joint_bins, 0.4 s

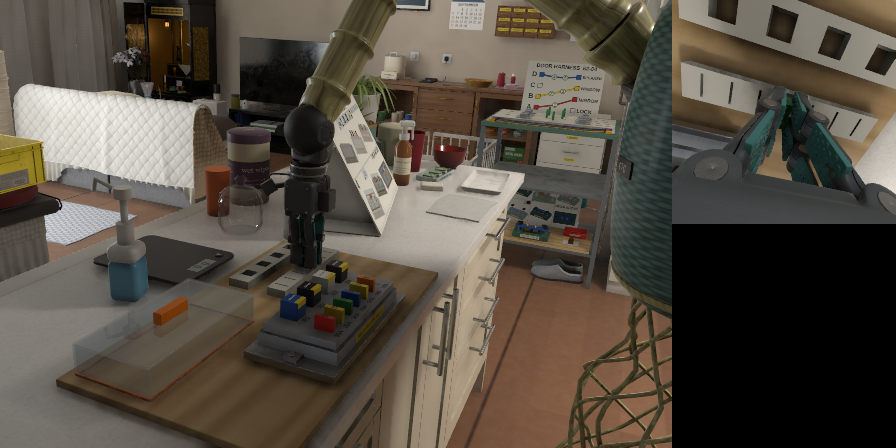R joints 127 6 25 105 -44 -34 69, 710 -53 51, 0 0 -100, -32 -95 0, 8. Torso joints 681. Base. Camera 566 990 472, 8 -94 -32, -99 -10 4

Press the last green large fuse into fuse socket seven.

140 134 134 132 131 116 126 1 129 128 128 128
